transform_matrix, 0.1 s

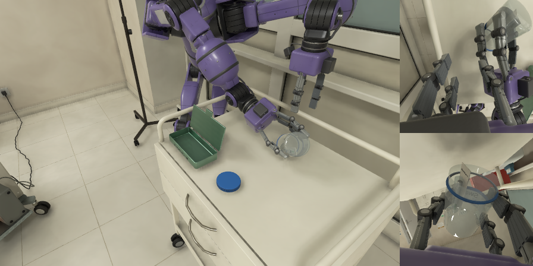R 684 405 804, 61 72 -32, -53 68 52, 69. L 580 425 891, 1 0 -100, 80 -60 0, 50. Camera 1271 258 1259, -79 -18 -59, -20 98 -4
right matrix: -0.593 -0.525 0.610 0.684 0.145 0.676 0.723 0.405 -0.792 0.517 -0.325 0.804; gripper: 0.069
left matrix: 0.596 0.803 0.006 0.580 0.803 -0.596 0.003 0.425 0.006 0.003 -1.000 0.891; gripper: 0.050

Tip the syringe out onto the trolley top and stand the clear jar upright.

right matrix: -0.594 -0.524 0.610 0.684 0.147 0.675 0.723 0.405 -0.791 0.519 -0.325 0.804; gripper: 0.059
left matrix: 0.637 0.771 -0.002 0.564 0.771 -0.637 0.000 0.428 -0.001 -0.002 -1.000 0.885
